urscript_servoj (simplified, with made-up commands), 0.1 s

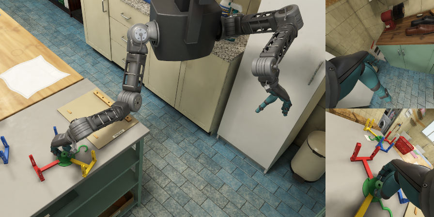R joints 33 11 41 83 -51 -100 59, 425 -661 39, -3 3 -100, -46 -89 -1, 31, tips 15 24 123, 24 70 124, 6 71 125, -10 40 65. L joints 128 24 -121 85 97 -98 127, 590 191 317, 5 -9 -99, -24 -97 7, 96, tips 15 12 123, 21 -106 124, 4 -106 125, -13 -107 122. Torso joints 359. Base. Camera 1253 -518 1149, -66 24 -72, 26 96 8
right: servoj([0.5768, 0.1875, 0.7232, 1.4434, -0.8829, -1.7396, 1.0315])
right: rq_move(173)
right: set_thumb([0.015, 0.024, 0.123])
right: set_index([0.024, 0.070, 0.124])
right: set_middle([0.006, 0.071, 0.125])
right: set_ring([-0.010, 0.040, 0.065])
left: servoj([2.2418, 0.4201, -2.1200, 1.4892, 1.6943, -1.7110, 2.2086])
left: rq_move(0)
left: set_thumb([0.015, 0.012, 0.123])
left: set_index([0.021, -0.106, 0.124])
left: set_middle([0.004, -0.106, 0.125])
left: set_ring([-0.013, -0.107, 0.122])
set_torso([0.359])
set_base([0.000, 0.000, 0.0000])

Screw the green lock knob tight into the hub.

right: servoj([0.4046, 0.2101, 0.7155, 1.6366, -0.5663, -1.6077, 0.6396])
right: rq_move(172)
right: set_thumb([0.015, 0.025, 0.123])
right: set_index([0.024, 0.069, 0.124])
right: set_ring([-0.010, 0.040, 0.064])
left: servoj([2.2400, 0.4197, -2.1203, 1.4919, 1.6940, -1.7093, 2.2123])
set_base([0.000, 0.000, 0.0001])
